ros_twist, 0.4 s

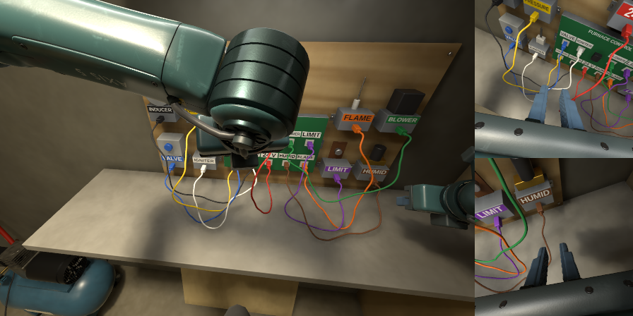R 418 -397 136, 65 -14 -75, -21 -98 0, 20. L 407 4 290, 71 9 -70, 13 -99 0, 20. Base. Head 0 35. Camera 117 0 477, 81 0 -58, 0 -100 0

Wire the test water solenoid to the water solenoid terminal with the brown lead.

right_twist: {linear: {x: -0.045, y: -0.033, z: 0.052}, angular: {x: -0.02, y: -0.05, z: -0.31}}
right_gripper: {position: 0.020}
left_twist: {linear: {x: 0.020, y: 0.238, z: 0.026}, angular: {x: 0.00, y: 0.01, z: 0.37}}
left_gripper: {position: 0.020}
cmd_vel: {linear: {x: 0.000, y: 0.000}, angular: {z: 0.000}}
head: {pan: 0.00, tilt: 0.00}
